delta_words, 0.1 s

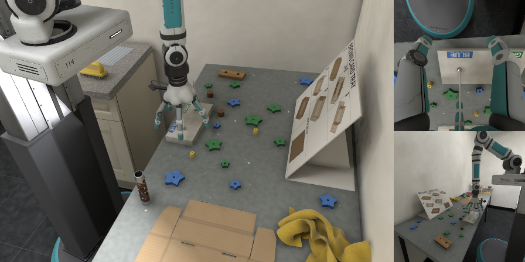R -99 701 914, 0 100 0, 96 0 26, 158, tips 0 -89 147, 84 -27 147, 52 72 147, -52 72 147, -84 -27 147. Base. Camera 1568, -5 64 77, 100 7 0

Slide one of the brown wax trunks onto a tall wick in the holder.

R up 22 close 13t500510500i491503500m494493500r506493500l509503500 B500500500
